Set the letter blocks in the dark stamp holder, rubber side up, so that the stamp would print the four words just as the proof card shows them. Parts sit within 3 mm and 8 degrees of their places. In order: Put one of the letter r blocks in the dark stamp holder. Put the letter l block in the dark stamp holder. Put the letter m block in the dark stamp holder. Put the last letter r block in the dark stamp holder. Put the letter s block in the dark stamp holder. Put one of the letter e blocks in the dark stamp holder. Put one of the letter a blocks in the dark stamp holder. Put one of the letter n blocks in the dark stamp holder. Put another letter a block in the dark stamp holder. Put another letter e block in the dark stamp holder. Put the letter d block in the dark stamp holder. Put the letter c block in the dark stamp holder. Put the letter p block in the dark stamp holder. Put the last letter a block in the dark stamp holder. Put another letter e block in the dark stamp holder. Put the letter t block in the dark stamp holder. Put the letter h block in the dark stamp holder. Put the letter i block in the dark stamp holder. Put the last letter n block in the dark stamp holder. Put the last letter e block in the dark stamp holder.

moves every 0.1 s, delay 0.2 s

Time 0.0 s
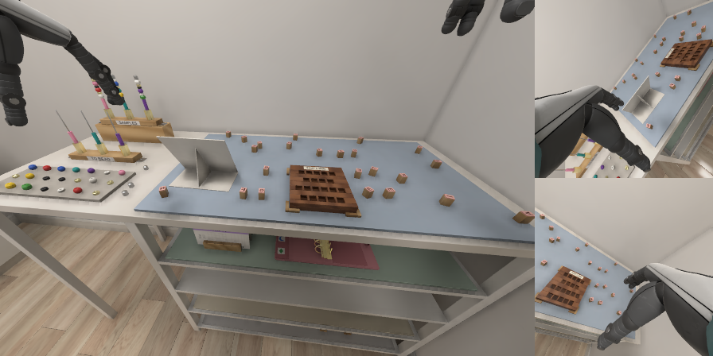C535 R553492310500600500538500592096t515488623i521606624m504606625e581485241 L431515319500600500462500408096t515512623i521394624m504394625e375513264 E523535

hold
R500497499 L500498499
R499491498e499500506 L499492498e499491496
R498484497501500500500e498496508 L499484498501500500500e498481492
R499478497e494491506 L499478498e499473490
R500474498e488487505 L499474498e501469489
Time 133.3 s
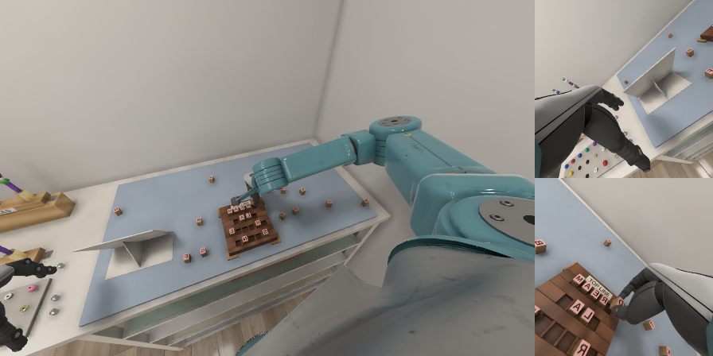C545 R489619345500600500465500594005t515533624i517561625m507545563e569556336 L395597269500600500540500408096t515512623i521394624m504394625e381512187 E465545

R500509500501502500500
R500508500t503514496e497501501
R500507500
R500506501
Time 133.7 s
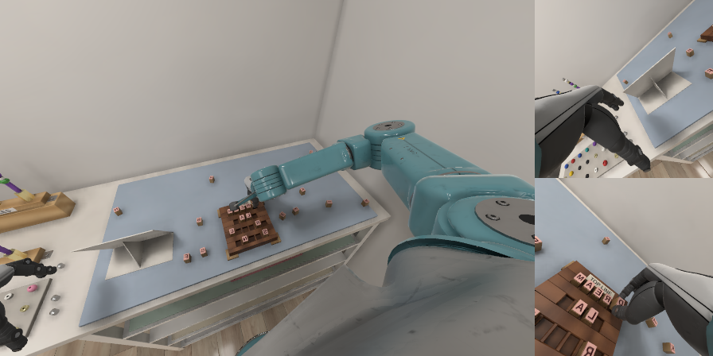C545 R489622345499600503469497595005t515533624i517561625m507545563e567559335 L395597269500600500540500408096t515512623i521394624m504394625e381512187 E465545

R500506500
R500506500
hold
hold
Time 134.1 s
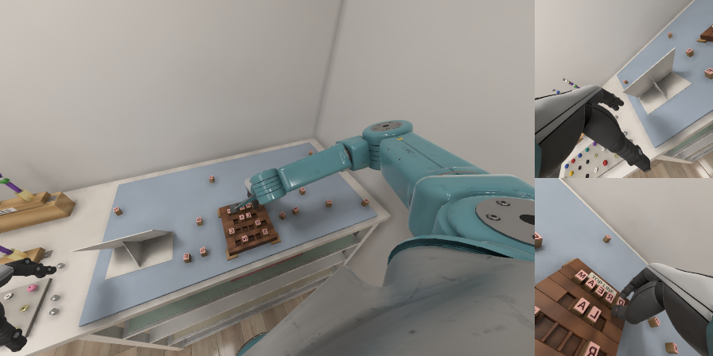C545 R489624346499600503469497595005t516533624i517560625m507545563e567559336 L395597269500600500540500408096t515512623i521394624m504394625e381512187 E465545

hold
Rt502512496i501490496
Rt500504499i500496499
Rt500499500i500501500
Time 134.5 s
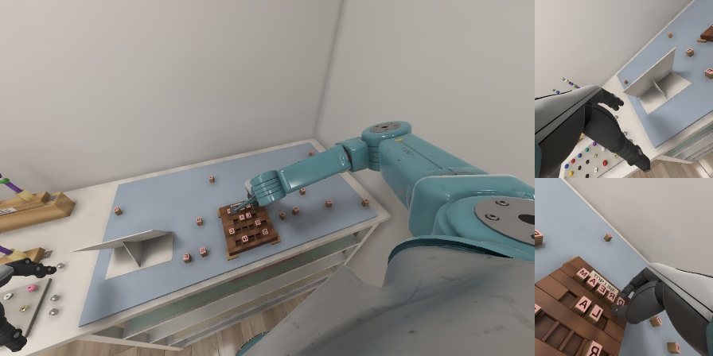C545 R489625345499600503469497595005t516533624i517560625m507545563e567559335 L395597269500600500540500408096t515512623i521394624m504394625e381512187 E465545

Rt500499500i500501500
Rt500498500i500502500
Rt500498500i500502500
Rt500497500i500503500
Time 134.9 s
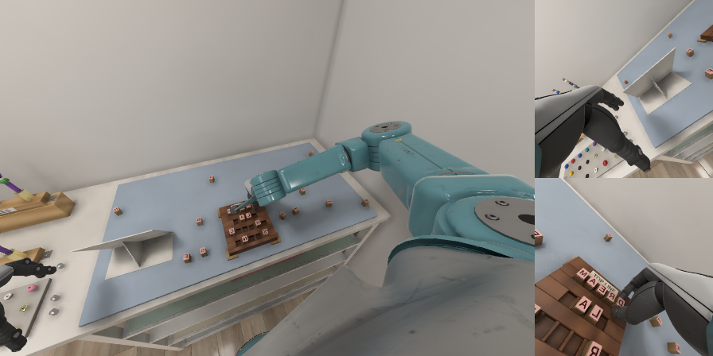C545 R489625345499600503469497595008t516531625i516562625m507545563e567559335 L395597269500600500540500408096t515512623i521394624m504394625e381512187 E465545

Ri500502500m500499503
Rm500499506
Ri499501500
R500499500m499500506
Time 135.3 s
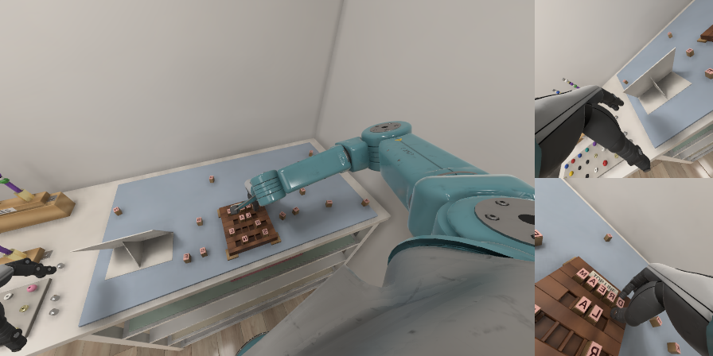C545 R489625345499600503469497595012t516528625i516565625m507545564e567559335 L395597268500600500540500408096t515512623i521394624m504394625e381512187 E465545

R500493500m499500505
R501485501m500499503
R506477507500501501500m500500502
R513474514500503501500m500500502
